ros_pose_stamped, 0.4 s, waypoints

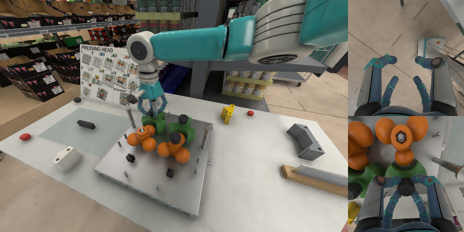R 492 -110 938, -1 0 -100, 100 -9 -1, 31, tips 0 -22 122, 23 0 122, 0 22 122, -21 0 122. L 271 420 1014, 1 0 -100, 67 -74 1, 54, tips 0 34 123, 33 0 123, 0 -34 123, -33 0 123. Base. Head -25 42. Camera 151 -36 1222, 67 -31 -67, -42 -91 0
right_pose: {position: {x: 0.4924, y: -0.1103, z: 0.9381}, orientation: {x: -0.738, y: -0.675, z: 0.003, w: 0.005}}
right_gripper: {position: 0.0307}
right_thumb: {thumb_x: 0.0000, thumb_y: -0.0222, thumb_z: 0.1217}
right_index: {index_x: 0.0230, index_y: 0.0000, index_z: 0.1222}
right_middle: {middle_x: 0.0000, middle_y: 0.0220, middle_z: 0.1220}
right_ring: {ring_x: -0.0212, ring_y: 0.0000, ring_z: 0.1216}
left_pose: {position: {x: 0.2709, y: 0.4204, z: 1.0145}, orientation: {x: 0.933, y: 0.361, z: 0.005, w: 0.003}}
left_gripper: {position: 0.0539}
left_thumb: {thumb_x: 0.0000, thumb_y: 0.0338, thumb_z: 0.1229}
left_index: {index_x: 0.0333, index_y: 0.0000, index_z: 0.1230}
left_middle: {middle_x: 0.0000, middle_y: -0.0336, middle_z: 0.1231}
left_ring: {ring_x: -0.0332, ring_y: 0.0000, ring_z: 0.1230}
base: {forward: 0.0000, left: 0.0000, turn_left: 0.000}
head: {pan: -0.436, tilt: 0.731}

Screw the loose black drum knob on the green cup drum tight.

right_pose: {position: {x: 0.4949, y: -0.1064, z: 0.9399}, orientation: {x: -0.958, y: -0.286, z: 0.000, w: 0.004}}
right_gripper: {position: 0.0160}
right_thumb: {thumb_x: 0.0000, thumb_y: -0.0138, thumb_z: 0.1184}
right_index: {index_x: 0.0084, index_y: -0.0010, index_z: 0.1161}
right_middle: {middle_x: 0.0005, middle_y: 0.0083, middle_z: 0.1158}
right_ring: {ring_x: -0.0077, ring_y: -0.0010, ring_z: 0.1158}
left_pose: {position: {x: 0.2715, y: 0.4210, z: 1.0140}, orientation: {x: 0.933, y: 0.361, z: 0.005, w: 0.003}}
left_gripper: {position: 0.0540}
left_thumb: {thumb_x: 0.0000, thumb_y: 0.0331, thumb_z: 0.1230}
left_middle: {middle_x: 0.0000, middle_y: -0.0331, middle_z: 0.1232}
left_ring: {ring_x: -0.0331, ring_y: 0.0000, ring_z: 0.1232}
head: {pan: -0.434, tilt: 0.732}
